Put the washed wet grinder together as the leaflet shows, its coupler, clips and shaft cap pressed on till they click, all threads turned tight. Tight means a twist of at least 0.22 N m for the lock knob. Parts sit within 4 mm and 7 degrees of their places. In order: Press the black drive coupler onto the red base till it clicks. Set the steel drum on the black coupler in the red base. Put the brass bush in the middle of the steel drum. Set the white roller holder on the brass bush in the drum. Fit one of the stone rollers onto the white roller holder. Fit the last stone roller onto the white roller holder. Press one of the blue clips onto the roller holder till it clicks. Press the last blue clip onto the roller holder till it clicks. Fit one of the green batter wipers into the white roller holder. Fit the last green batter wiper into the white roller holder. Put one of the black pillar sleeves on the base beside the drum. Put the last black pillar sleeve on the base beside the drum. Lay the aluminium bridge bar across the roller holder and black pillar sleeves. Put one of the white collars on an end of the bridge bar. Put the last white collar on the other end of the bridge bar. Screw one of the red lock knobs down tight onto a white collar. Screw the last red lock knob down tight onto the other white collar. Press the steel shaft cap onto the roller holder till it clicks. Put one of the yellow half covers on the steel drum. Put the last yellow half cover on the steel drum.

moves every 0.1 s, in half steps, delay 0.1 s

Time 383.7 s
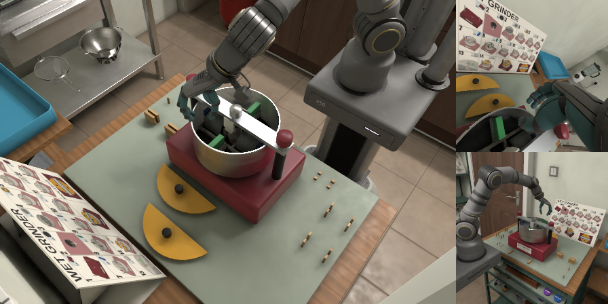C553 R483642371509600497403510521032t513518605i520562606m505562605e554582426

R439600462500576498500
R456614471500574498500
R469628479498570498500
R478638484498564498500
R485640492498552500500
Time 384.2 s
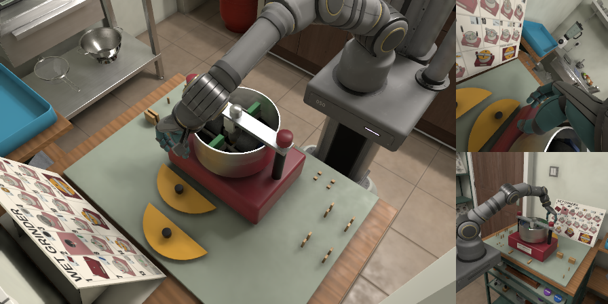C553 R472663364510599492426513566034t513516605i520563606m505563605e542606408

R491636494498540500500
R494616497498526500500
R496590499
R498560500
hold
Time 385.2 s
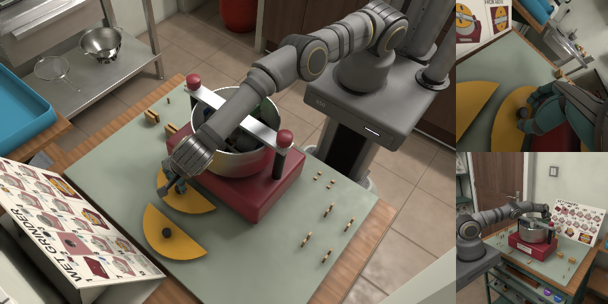C553 R471690363508599488444514581034t513516604i520563606m505563605e540625402

hold
R499512504
R499526506502500502500
R499532506
R500530502
R500520502
hold
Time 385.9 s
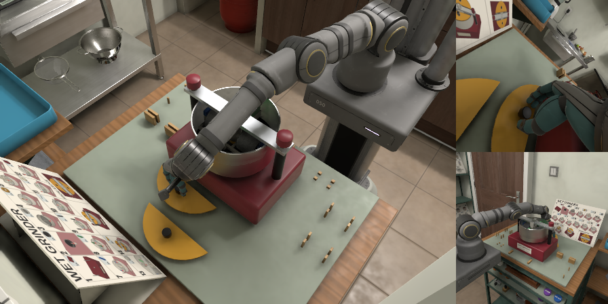C553 R470694364507599489443513581034t513516604i520563606m505563605e540627402

hold
R500500500t500503500i500496500m500497500
Rt500505500i500494500m500495500
Rt500505500i500494500m500495500
Rt500505500i500494500m500495500
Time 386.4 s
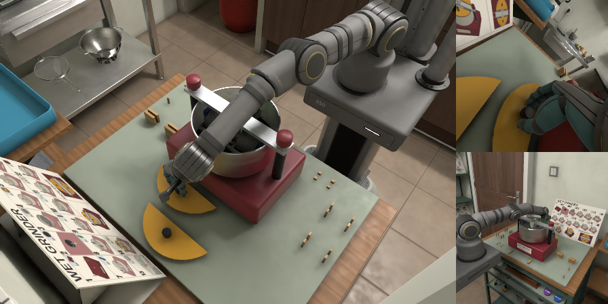C553 R470696364507599489443513581030t513518605i520560606m505560605e540627402

Rt500504500i500494500m500495500
Rt500504500i500494500m500495500
Rt500504500i500493500m500495500
Rt500499500i500498499m500495500
Rt500503499i500496498m500499499
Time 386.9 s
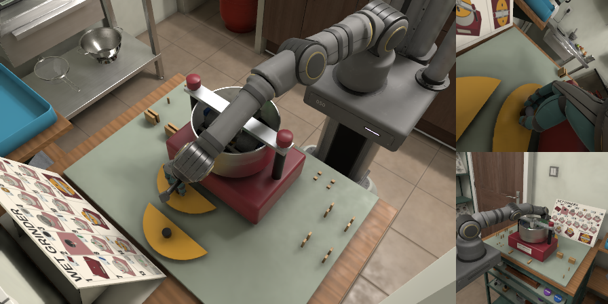C553 R470696364507599489443513581018t513522605i520552606m505553606e540627402

Rt501511497i499494498m500497498
Rt501517495i499493498m500496497
Rm500495498
Ri498492498m500494498
R500494502t502515496i498492497
R500486500i498491497
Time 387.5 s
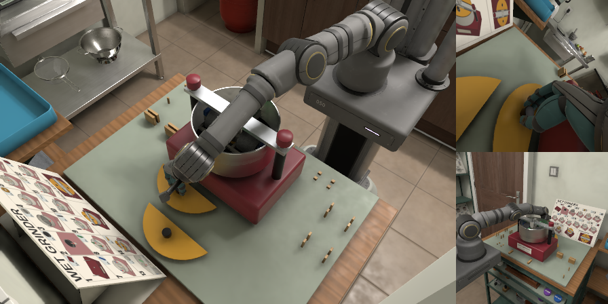C553 R470696364507599489443513581015t513524604i520551606m506552605e540627401

R500476500t502516495
R500466500m499493497
R500464500
R500466502t502516495
R500474500
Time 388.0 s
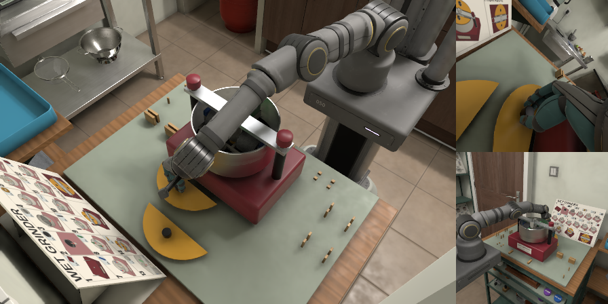C553 R470691364507599489443513581015t513524604i520551606m505552605e540624402

hold
hold
hold
hold
R500482502e495496505
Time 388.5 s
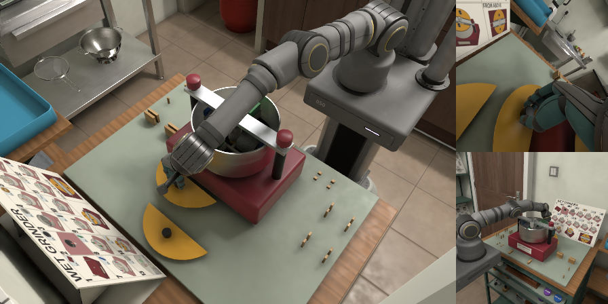C553 R471688364507599489443513581015t513524604i520551606m505552605e540623402

R500460502e497484508
R500426502498502502500
R500398500495502505500
R502374500492502511500
R502360502490502513500
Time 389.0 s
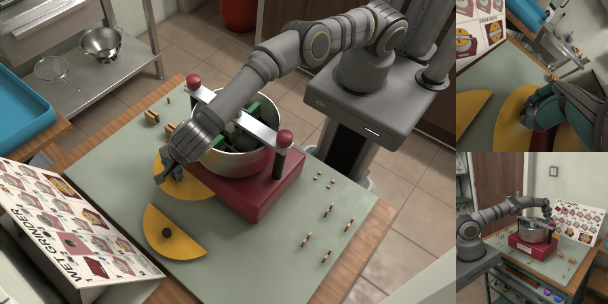C553 R470676364506599487444513582015t513524604i520551606m505552605e540618404

R504352503490502515500
R504350503492496513500
R513358504495476507500
R523372506497454504500e529412555
R535396510500436500500
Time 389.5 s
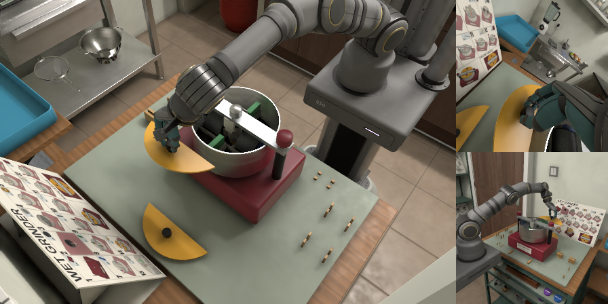C553 R471648364498598482438513577015t513524604i520551606m505552605e545601409

R545420511502428500500
R546442514502426500500
R546456516502426498500
R542464517502426498500
R538470518502426498500
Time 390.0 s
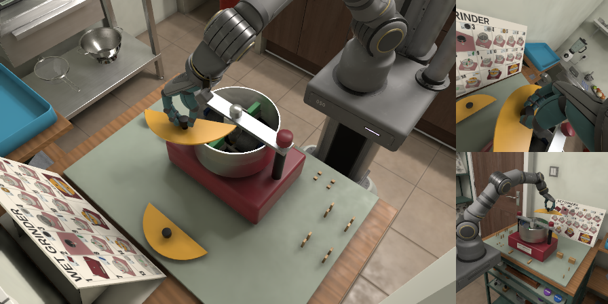C553 R481633366508598485407513534015t513524604i520551606m505552605e555581426

R533474520502426500500
R531478521502426500500
R529480521502426500500e528478553
R527482523502426500500e522486552
R525484522502426500500
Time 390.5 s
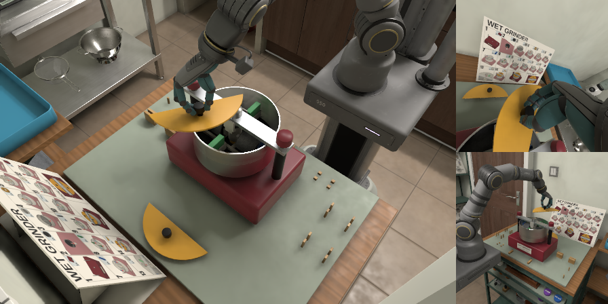C553 R487629370513599491401512488015t513524604i520551606m505552605e562576435

R524484524502424500500
R524486524500424502500
R524488526500424502500
R524492526500426502500
R524494526502426500500e475520553
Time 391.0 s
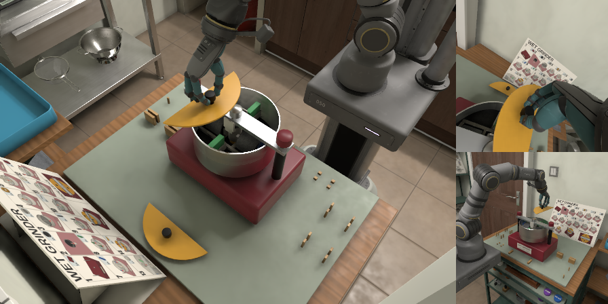C553 R493626376514599501424511436015t513524604i520551606m505552605e564575446

R524496526502426502500
R526496527500424502500
R528500529500424502500
R528502529500424502500
R530506529500426500500
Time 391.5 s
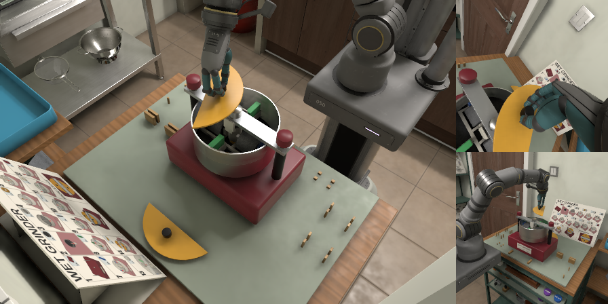C553 R499626381510599508466511407015t513524604i520551606m505552605e558580456

R532508529500426500500
R535512532500426502500
R539516533500424502500
R543524537498424502500e474538532
R546530540498426500500e476538535
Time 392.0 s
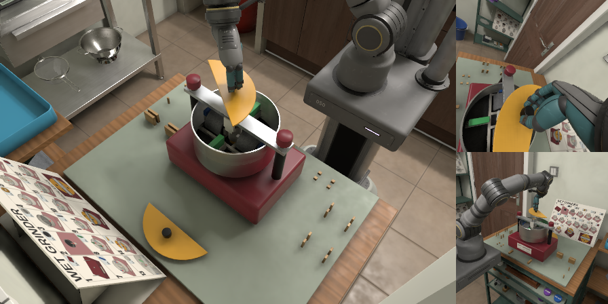C553 R506628388503599511517510402015t513524604i520551606m505552605e552587462

R548542540498430500500
R548552538500436500500t503516495i498490496
R538556528500448500500
R525550518500462500500
R513534508500478500500
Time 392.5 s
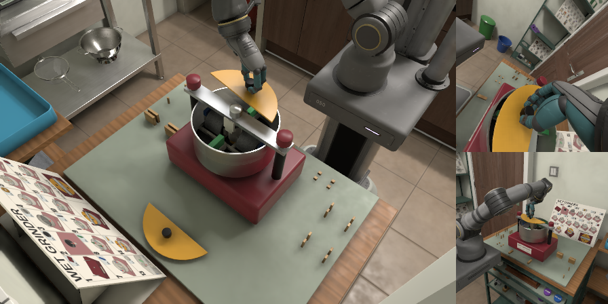C553 R514638395498599510556510417015t513524604i520551605m505552605e549593469

hold
hold
hold
hold
R501508496500496500500
R503516494502492502500
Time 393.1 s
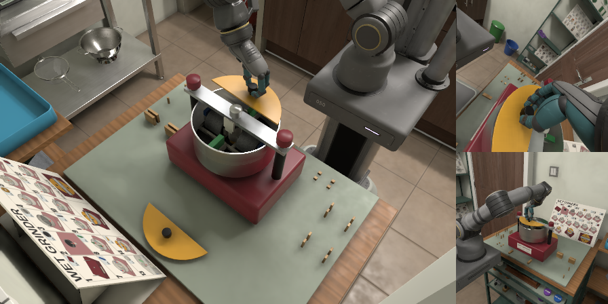C553 R515640395498599510559510420015t513524604i520551605m505552605e549594469

R503522494502492502500
R501524496
R500526498
R500524500
R500518500
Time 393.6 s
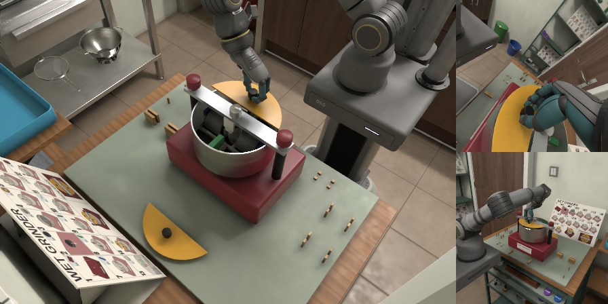C553 R515645395496599511562511423015t513524604i520551605m505552605e547596469

hold
Rt501516495i498490497
hold
hold
Rt500508498i499495498m500497499
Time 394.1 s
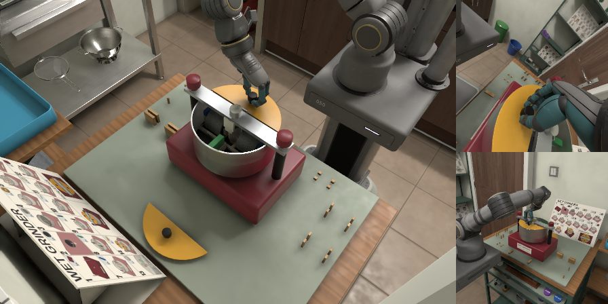C553 R515647395496599511562511422015t513524604i520551606m505552605e547596469

Rt501500500i500500499m500499500
Rt500499500i500501500m500501500
Rt500499500i500502500m500502500
Rt500499500i500502500m500503500
Rt500498500i500503500m500503500
Rt500492500i500510500m500509500
hold
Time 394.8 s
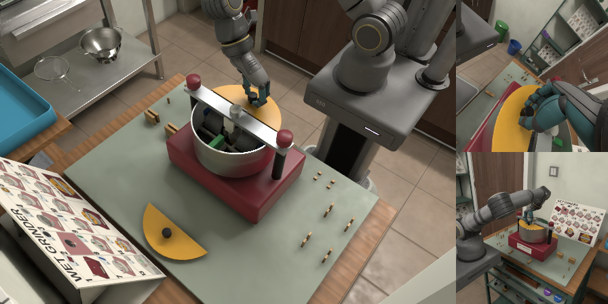C553 R515647395496599511562511422022t513521605i520555606m505555605e547596469

Rt500496500
hold
Rm501501500
hold
R500496498
R500488498
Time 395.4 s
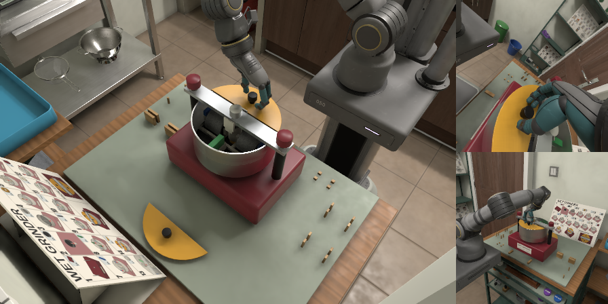C553 R515647395496599511562511422035t513516605i520563606m506563605e547596469

R500476498
R498460500
R498452500
R498450500
R500462498
